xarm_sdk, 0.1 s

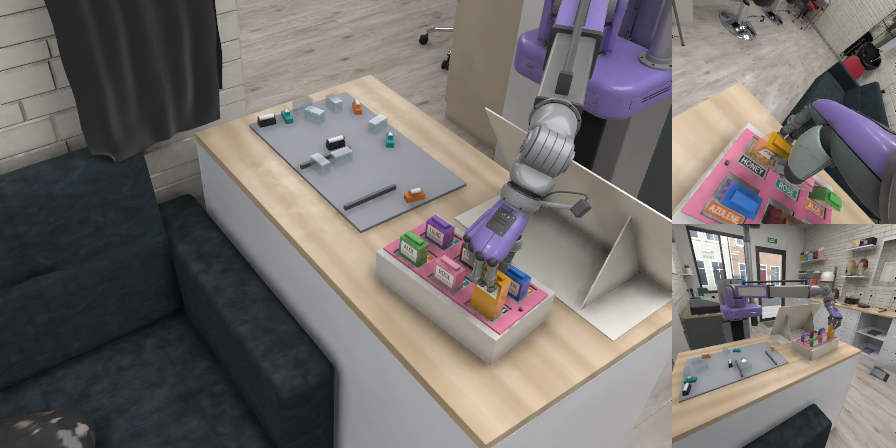R 754 436 1033, -10 -5 -99, 99 12 -11, 21, tips 15 27 122, 24 63 123, 7 63 123, -8 29 64, -17 31 56. Base. Camera 1454 959 1869, -44 -61 -65, -82 58 1
arm.set_servo_cartesian([753.6, 436.5, 1033.1, -173.6, 2.3, 97.3])
arm.set_gripper_position(188)
arm.move_thumb(14.9, 27.5, 121.5)
arm.move_index(24.0, 63.2, 122.6)
arm.move_middle(6.8, 63.0, 122.6)
arm.move_ring(-7.5, 28.9, 64.1)
arm.move_little(-16.9, 31.2, 56.4)
base.move(0.0, 0.0, 0.0)

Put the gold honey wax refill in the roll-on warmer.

arm.set_servo_cartesian([754.1, 435.7, 1025.7, -174.0, 1.3, 96.8])
arm.set_gripper_position(54)
arm.move_thumb(15.4, 42.0, 116.7)
arm.move_index(22.6, 55.4, 120.9)
arm.move_middle(6.2, 54.3, 119.0)
arm.move_ring(-7.7, 29.1, 63.0)
arm.move_little(-16.5, 31.2, 57.1)
base.move(0.2, -0.2, 0.0)
